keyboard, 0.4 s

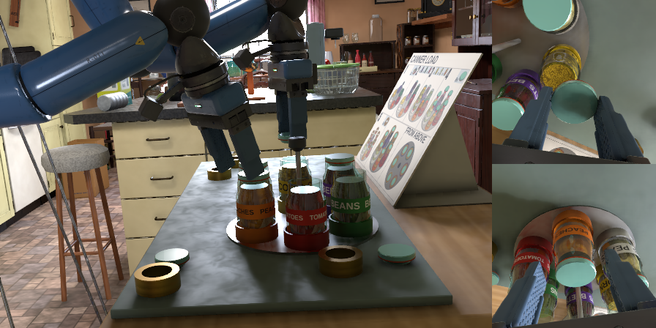R -22 158 751, 27 95 18, -57 0 82, 65. L 72 137 911, 0 100 0, -28 0 96, 47. Base. Camera 290, -1 20 98, 100 7 0

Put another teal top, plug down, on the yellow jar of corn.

R> a73 f34 s47 k9 q12 j10 L> s17 e2 x4
